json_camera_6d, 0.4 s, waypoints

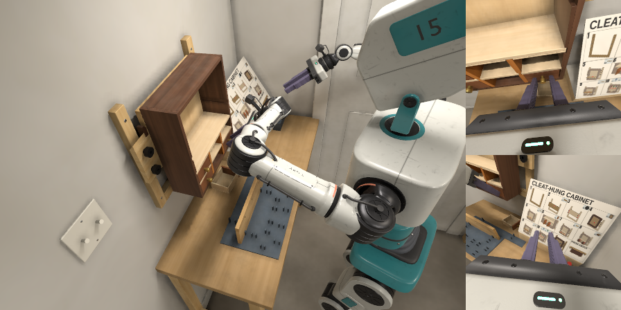R 237 -292 1291, -78 46 42, -3 -71 71, 24. L -3 -57 1150, -60 37 71, 33 -69 64, 32. Base. Camera 1040, -11 -70 -70
{"right": {"position": [0.237, -0.292, 1.291], "rotation": [-0.620, -0.540, -0.569, -0.034, -0.707, 0.707], "gripper": 0.024}, "left": {"position": [-0.003, -0.057, 1.150], "rotation": [-0.731, -0.618, -0.289, 0.333, -0.693, 0.639], "gripper": 0.032}, "base": [0.000, 0.000, 0.000]}

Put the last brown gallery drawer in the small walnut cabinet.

{"right": {"position": [0.237, -0.292, 1.291], "rotation": [-0.620, -0.540, -0.569, -0.034, -0.707, 0.707], "gripper": 0.024}, "left": {"position": [0.016, -0.053, 1.141], "rotation": [-0.761, -0.602, -0.240, 0.343, -0.688, 0.639], "gripper": 0.032}, "base": [0.000, 0.000, 0.000]}
